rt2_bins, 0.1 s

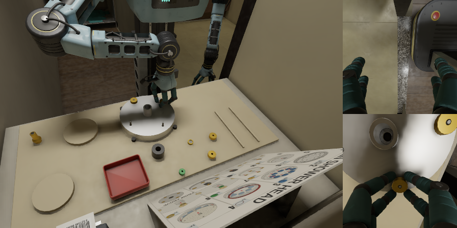R 330 -129 856, 0 0 -100, -98 -19 0, 12, tips 19 -14 131, 19 14 131, -19 14 131, -19 -14 131. L 0 310 578, 0 0 -100, 0 -100 0, 112, tips 19 66 131, 19 -66 131, -19 -66 131, -19 66 131. Base. Camera 818 -359 1358, -60 33 -73, 41 91 8

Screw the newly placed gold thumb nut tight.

0 128 128 128 128 128 174 249 128 130 128 128 126 128 128 126 128 128 130 128 128 128 128 128 128 128 0 128 128 128 128 128 128 128 128 128 128 128 128 128 128 128
